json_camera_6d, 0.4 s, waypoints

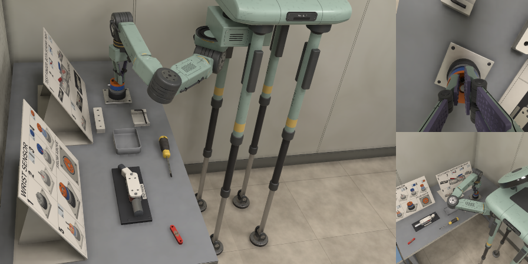R -312 -216 1892, -12 80 59, -77 30 -56, 7. Base. Camera 1075, 11 -80 -59
{"arm": {"position": [-0.312, -0.216, 1.892], "rotation": [0.623, 0.519, -0.585, -0.773, 0.295, -0.561], "gripper": 0.007}, "base": [0.000, 0.000, 0.000]}

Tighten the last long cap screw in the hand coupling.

{"arm": {"position": [-0.312, -0.223, 1.887], "rotation": [0.834, 0.399, -0.381, -0.539, 0.442, -0.717], "gripper": 0.012}, "base": [0.000, 0.000, 0.000]}
